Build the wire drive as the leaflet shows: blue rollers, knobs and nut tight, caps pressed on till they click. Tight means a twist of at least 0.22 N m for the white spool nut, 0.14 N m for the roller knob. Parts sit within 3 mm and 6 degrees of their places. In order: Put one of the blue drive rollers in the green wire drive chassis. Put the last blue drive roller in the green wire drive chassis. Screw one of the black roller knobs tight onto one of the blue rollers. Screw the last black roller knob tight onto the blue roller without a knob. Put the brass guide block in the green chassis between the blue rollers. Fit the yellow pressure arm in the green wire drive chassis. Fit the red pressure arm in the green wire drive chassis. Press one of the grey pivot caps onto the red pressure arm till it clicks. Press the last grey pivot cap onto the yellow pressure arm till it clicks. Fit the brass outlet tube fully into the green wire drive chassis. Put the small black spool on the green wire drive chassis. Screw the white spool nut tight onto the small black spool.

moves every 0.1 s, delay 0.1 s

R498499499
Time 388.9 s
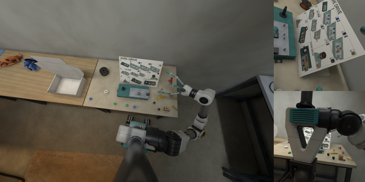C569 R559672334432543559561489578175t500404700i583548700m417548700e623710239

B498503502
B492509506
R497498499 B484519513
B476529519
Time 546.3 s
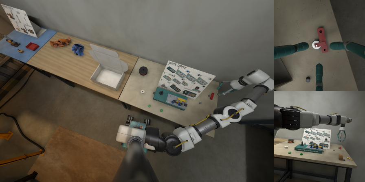C569 R700709326501600500520500402050t500468700i527515700m473515700e633643265

R496508496501565500500t500498500i502501500m498501500
R496509495501565500500t500498500i502501500m498501500
R497508496501564500500t500498500i502502500m498502500
R496509497500564500500t500498500
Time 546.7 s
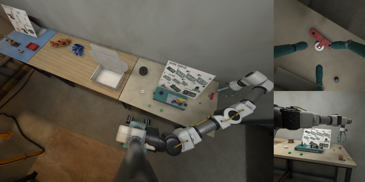C569 R700713325501600500453500412055t500466700i530517700m470517700e634645263

R496509496500564500500t500498500i502501500m498501500
R496510496500565500500t500498500i502501500m498501500
R497510496501565500500t500497500i503501500m497501500
R497510496501564500500i502501500m498501500
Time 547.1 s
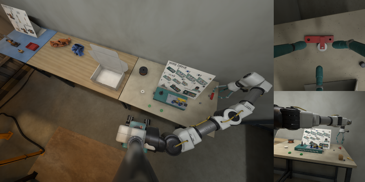C569 R700716325501600500408500461061t500463700i532518699m468518700e635647261

R497510496501561500500t500498500i502501500m498501500
R497510496500556500500t500498500i502501500m498501500
R497510496500548500500
R497510497500540500500
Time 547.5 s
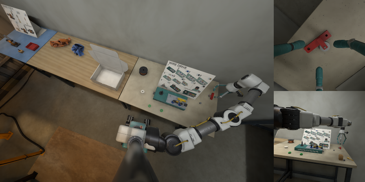C569 R700720324501600500403501523066t500460700i534520699m466520700e636648259

R497510498501528500500
R497510498501518500500
R497508498
R497504498500504500500
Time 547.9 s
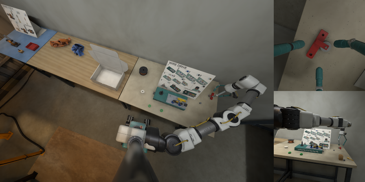C569 R700723324501600500414500551067t500460700i535520699m465520700e636650259

hold
hold
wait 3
R497497497
hold
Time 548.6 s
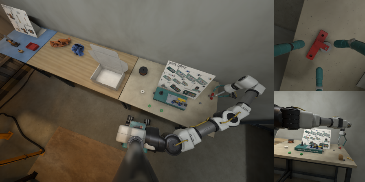C569 R700724324500600500415500553067t500460700i535520699m465520700e636651259

R497496497
hold
hold
hold
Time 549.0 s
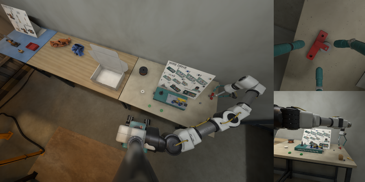C569 R700724324500600500415500553067t500460700i535520699m465520700e636651258

R497503497t500503500i498499500m503499500
R497509497500499500500i496498499m504498499
R496518496t500509498i489494498m511494498
R496524496t500504500i497498500m503498500
R497525496500499500500t500504501i497499501m503498501
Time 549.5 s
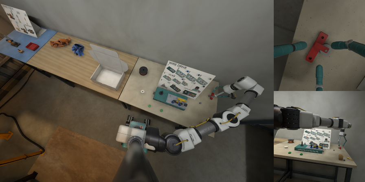C569 R700727323500600500415500552051t500467698i527516698m473516698e636652258

R497523497t500501500i498499500m502499500
R497517498t500508498i490494498m511494498
R497511498t500504500i498498500m502499500
R497505498t500503501i498499501m502499501
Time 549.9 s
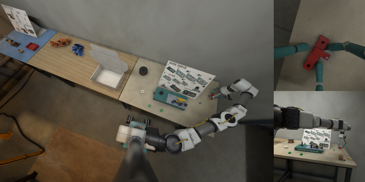C569 R700735323500600500415500552038t500473698i521512698m479512698e636655258

Rt500502501i499499501m502499501
Rt500504501i497499501
Rt500505500i497498500m504498500
Rt500505500i496498500m504498500
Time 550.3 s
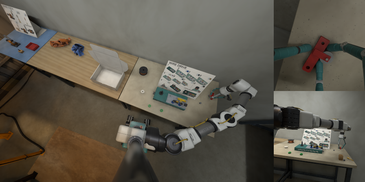C569 R700736323500600500415500552034t500476700i520512699m481511699e637656257

Rt500506500i496498500m504498500
Rt500505500i500501500m499500500
Rt500505498i493496498m507496498
Rt500511495i485491494m516491494
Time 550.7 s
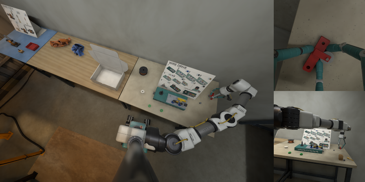C569 R700736323500600500415500552030t500481700i519512700m481511700e637656258

Rt500515494i479487491m522487491
Ri480488492
hold
R497496499m519489493
R497490499
R497481499
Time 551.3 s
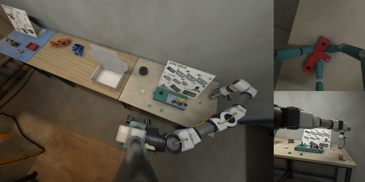C569 R700736323500600500414500552025t500482698i517510698m484510698e637656257

R497469498
R497459497
R496447494500498500500
R493441487500496500500
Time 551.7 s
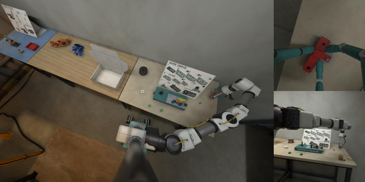C569 R700729323500600500414500552025t500482698i517510698m484510699e637653257

R487446471500489500500
R480459454500482500500e515487438
R474475440500476500500
R470488435500473500500
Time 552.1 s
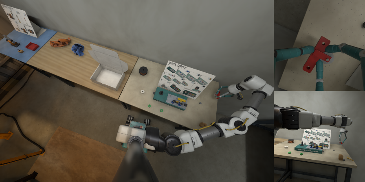C569 R697713317501600500410501544025t500482698i517510698m484510699e640647246

R462495441500471501500
R455498454500470501500
R445498473499470501500
R437498491499470501500
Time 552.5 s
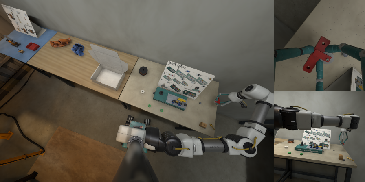C568 R687711299501600501401501516025t500482698i517510698m484510699e642650221

R430498505499470501500
R426498512499470501500
R425499515500471501500
R424499516500471501500
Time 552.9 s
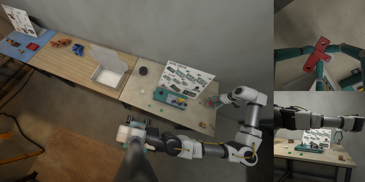C568 R668711299501600500401501484024t500482698i517510698m484510699e641652213

R424498517500471501500
R424498517500470501500
R424498517500470501500
R424498517500470501500
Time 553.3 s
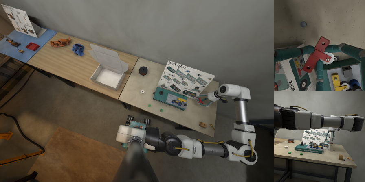C568 R645711304501600500411501455024t500482698i516510698m484510698e641651216

R424499517500470501500
R424499517500471501500
R425499517500471501500
R428499516500472501500
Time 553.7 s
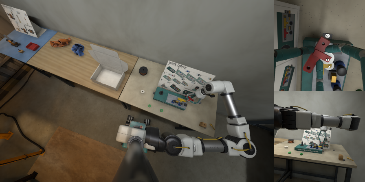C569 R622711310501600500430501429024t500482698i516510698m484510698e642650224

R434499514500475500500
R443501512500478500500
R455505509500483500500i482488493m519488492
R467508506500487501500
